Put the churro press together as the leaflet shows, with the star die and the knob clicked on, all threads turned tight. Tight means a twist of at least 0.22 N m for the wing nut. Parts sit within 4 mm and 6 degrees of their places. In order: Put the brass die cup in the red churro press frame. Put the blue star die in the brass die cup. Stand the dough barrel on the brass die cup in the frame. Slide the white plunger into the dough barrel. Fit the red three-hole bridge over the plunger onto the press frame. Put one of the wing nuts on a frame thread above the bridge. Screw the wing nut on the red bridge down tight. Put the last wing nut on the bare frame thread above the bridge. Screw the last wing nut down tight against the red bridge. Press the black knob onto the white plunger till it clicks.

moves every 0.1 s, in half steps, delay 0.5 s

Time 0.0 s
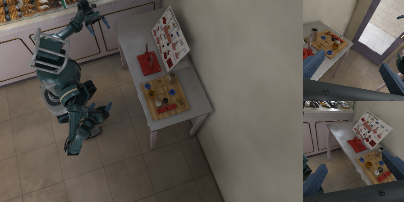C569 R435847383531541586590458488110e387892326 L425855514557531424425480437110e363907566

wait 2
B501497499
B502494498
B503490497
B504488496
B505485495
B506482495
B507479494
B507477493
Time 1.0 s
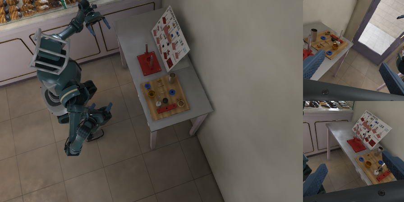C569 R437847381532541586590458487110e388892324 L428855512556531423425481437110e365907564

B508475492
B509472491
B510470491
B510468490
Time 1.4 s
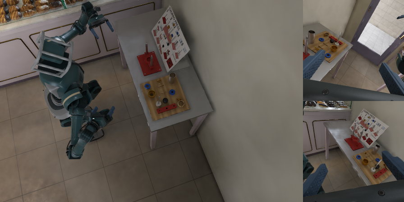C569 R441847375533541585589458486110e392892318 L434855506555531422424481438110e372907558

B511466490
B512465489
B512463489
B512462488
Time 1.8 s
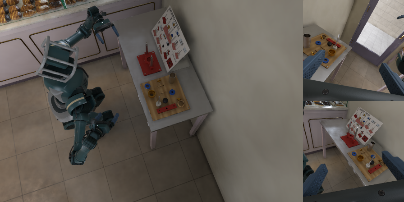C569 R448847364535541584589458484110e398892309 L444855495553531421422480440110e384907549

B512461488
B513460487
B513459487
B513459487
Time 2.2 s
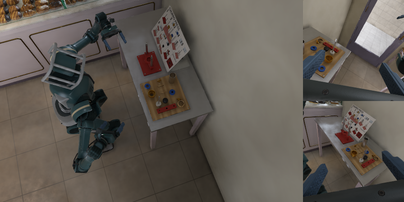C569 R457847351538541583589458481110e405892297 L457855482551531419421480443110e399907538

B513459488
B513460488
B513460488
B513460487
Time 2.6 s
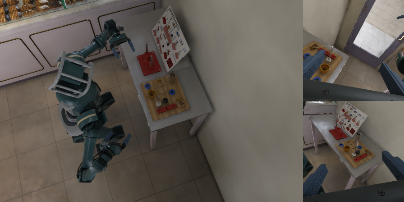C569 R467847334541541582588458478110e412892283 L472855465548531418418480446110e415907523

B512461488
B512462488
B512463489
B512465489
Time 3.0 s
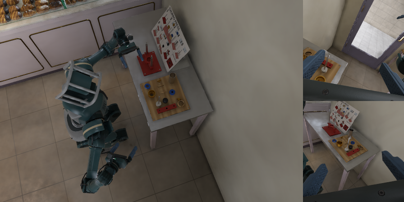C569 R476847318544541580587458474110e419892268 L485855449545531416417480449110e431907508

B511466490
B510468490
B509470491
B509473491
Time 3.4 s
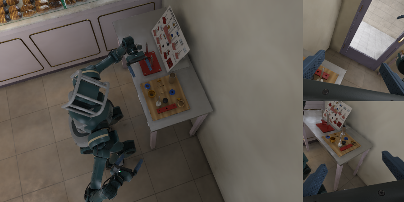C569 R483847301546541579586458471110e425892254 L498855432542531414415481452110e446907494

B508475492
B507477493
B506480494
B506483495
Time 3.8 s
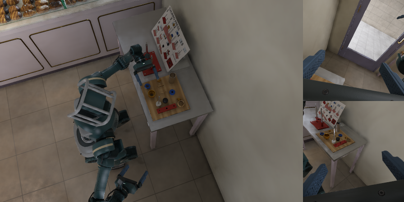C569 R490847287549541577585458469110e430892242 L508855417539531413413480454110e458907481

B505486496
B504489496
B503491497
B502494498
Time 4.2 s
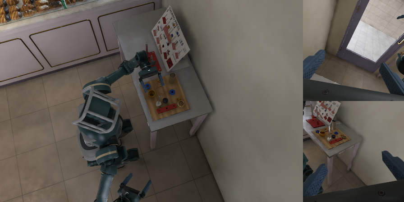C569 R494847277550541576584458467110e433892233 L515855407537531412412481456110e466907472

hold
hold
hold
hold
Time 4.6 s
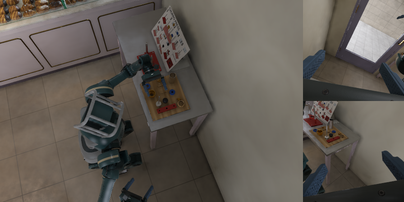C569 R496847272551541576584458466110e435892228 L518855402536531412412481457110e470907467

hold
R500498500 L500498500
R500488500e500488500 L500488500e500488500
R500474500e500474500 L500474500e500474500
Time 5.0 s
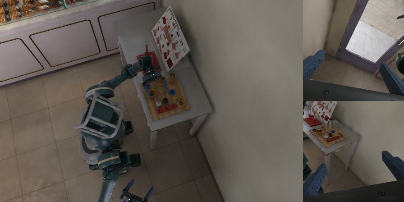C569 R496847272551541576584458466110e435892228 L519855401536531412412480457110e471907466

R500462500e500462500 L500462500e500462500
R500450500e504452498 L500450500e503452500
R500446500e505448497 L500446500e504448501
R500454500e503454500 L500452500e503454500
R500458500e500458500 L500458500e500458500
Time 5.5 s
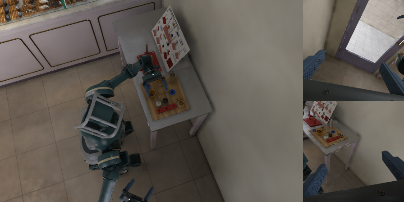C569 R496844272551541576584458466110e435890228 L519853401536531412412480457110e471904466

R500458500e500458500 L500458500e500458500
R500458500e500458500 L500460500e499460502
R500462500e499462502 L500462500e497462500
R500458500e499458502 L500458500e500458500
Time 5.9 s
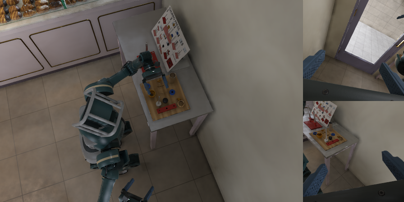C569 R496833272551541576584458466110e436880227 L519841401536531412412481457110e472894466

R500458500e500456500 L500456500e500456500
R500462500e497460500 L500462500e497462500
R500472500e492468503 L500474500e493470499
L500488500
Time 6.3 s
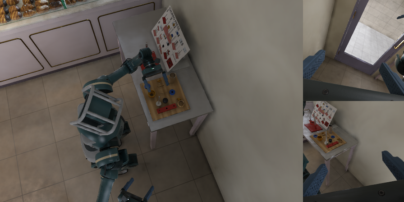C569 R496825272551541576584458466110e436871227 L519833401536531412412480457110e472885466

hold
hold
hold
hold
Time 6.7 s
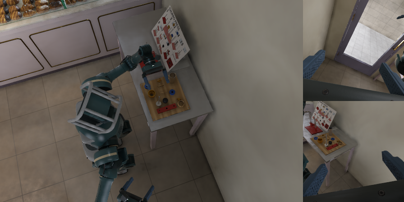C569 R496817272551541576584458466110e435863228 L519825401536531412412480457110e471877466

L496518507503498500466
L495542514504494501500
L492570525507490501500
L488588532509488502500
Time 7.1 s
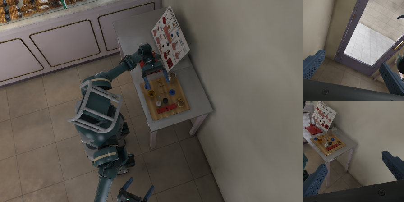C569 R496817272551541576584458466110e435862228 L519825401536531412412480457110e471877466

L487600536510486504500
L487604536511486502500e414556504
L487606536511486502500e413554496
L488604538511486502500e410546493
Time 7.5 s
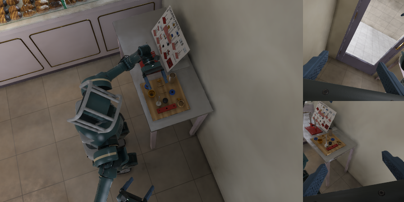C569 R496817272551541576584458466110e435862228 L518833404540533414414481453089e464882468

L488604538513486503500e409540489
L488606538513486503500
L488606538511486502500
L487606539511486502500
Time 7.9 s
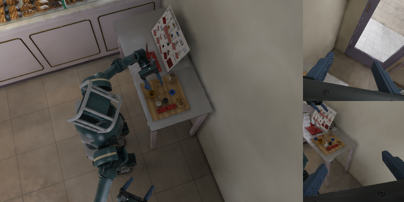C569 R496817272551541576584458466110e435862228 L515855412548540422420484443076e446894469

L487606539510486504500
L488602538510484504500
L488604538511484502500e432520459
L487606539511484502500e436518457
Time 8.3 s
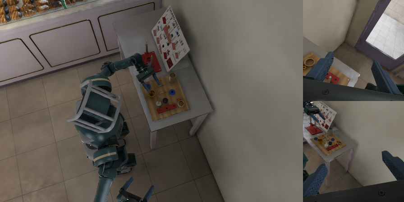C569 R496817272551541576584458466110e435862228 L513878420555547431427488433076e426902466

L487604539511486502500e445514460
L487604542511486502500
L487600539511486502500
L488592535510486504500
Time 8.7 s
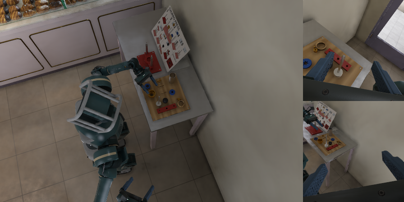C569 R496817272551541576584458466110e435862228 L510900429561553441435492424076e410907458

L492572527509488502500
L494550519506492502500
L496524510
hold
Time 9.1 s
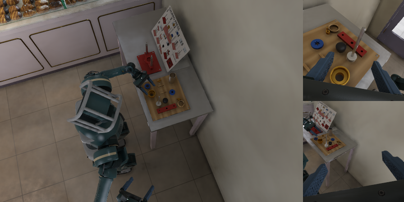C569 R496817272551541576584458466110e435862228 L507923437566558452443497418076e399909450

hold
L500500500
L501502498
L510514495
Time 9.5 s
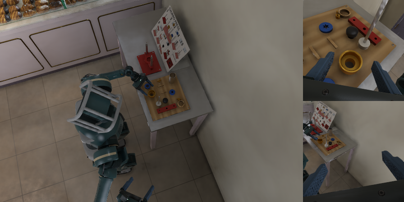C569 R496817272551541576584458466110e435862228 L506934441568561459448500414076e396910446

L519528490
L521536489
L516538490501498498500
L511532494e510512480
L507526495
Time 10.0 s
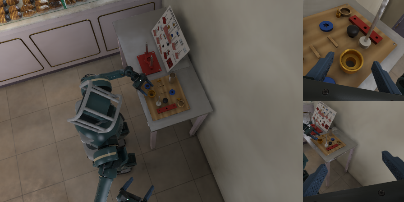C569 R496817272551541576584458466110e435862228 L507936441568561459448500414076e396910446

L503516497
hold
hold
L500500500500500500472
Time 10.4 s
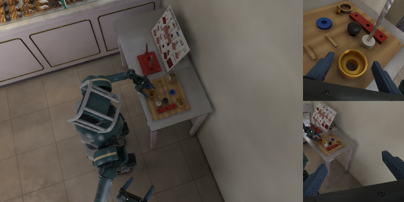C569 R496817272551541576584458466110e435862228 L510943439568561460449500414076e399913443

hold
hold
hold
hold
hold
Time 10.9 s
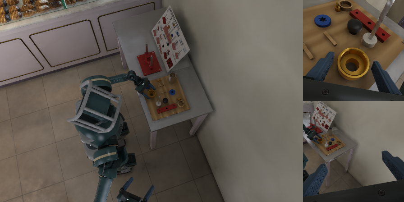C569 R496817272551541576584458466110e435862228 L511945438568561460449500414075e400913442

hold
hold
L500482500
L500466500500498500500
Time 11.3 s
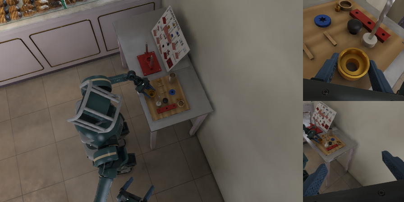C569 R496817272551541576584458466110e435862228 L511945438568561459449500414058e400913442

L499462510500492500500
L493470523498486499500
L486476549498478499500
L479480572500472500500
L473482588500468500500e474494490
L472480595501466498500
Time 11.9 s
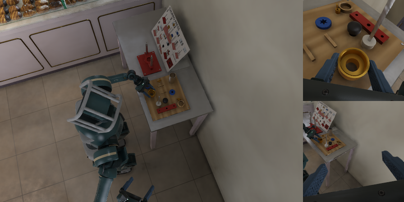C569 R496817272551541576584458466110e435862228 L511940438569561461450500413058e399912443

L471480597501464498500
L471480597500464500500
L469482598500464500500
L469482598500464500500
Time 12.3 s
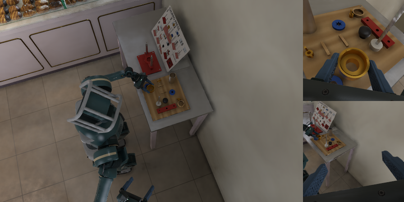C569 R496817272551541576584458466110e435862228 L506936453575561475469500405058e394911442

L469482598501464498500
L469480598501464498500
L468480594501466498500
L470482586500468500500e513504503
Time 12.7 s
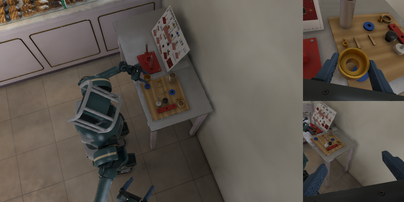C569 R496817272551541576584458466110e435862228 L501932471579561493491500400058e391910441

L477486565500476500500
L486490543500484500500
L493496523
hold
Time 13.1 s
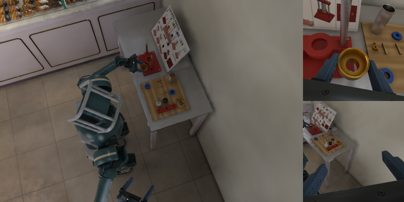C569 R496817272551541576584458466110e435862228 L494929492578561513517500401058e390909442

L500498500501498498500
L500498497
hold
L503498500
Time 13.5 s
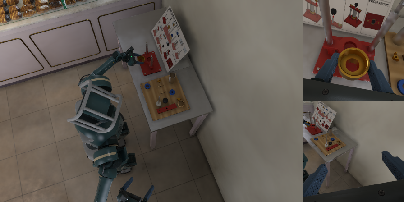C569 R496817272551541576584458466110e435862228 L489927504575561525532499405058e392910443

L517500505
L536502510
L554502518
L559504520500500503500
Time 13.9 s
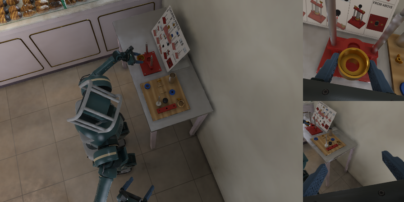C569 R496817272551541576584458466110e435862228 L489927504575561526533500406058e392910442

L551504518
L538506512500500500500
L522510506
L509514502
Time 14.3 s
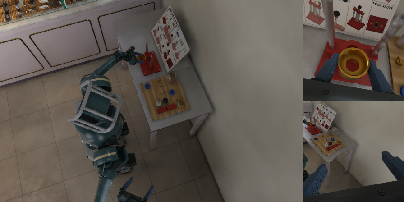C569 R496817272551541576584458466110e435862228 L495927506575561526533500406058e398911446

L502516501
L500518500
L498522499
L498522499
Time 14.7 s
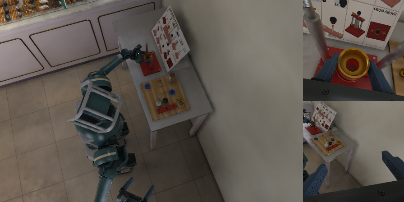C569 R496817272551541576584458466110e435862228 L505929509575561526533500406058e405911450

L500514500
hold
hold
hold
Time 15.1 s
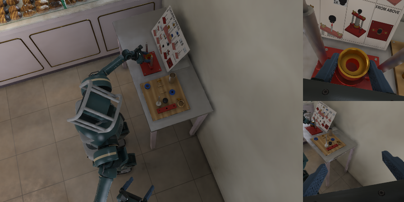C569 R496817272551541576584458466110e435862228 L505933509575561526533500406058e406911449

L498502499500500500510
hold
hold
hold
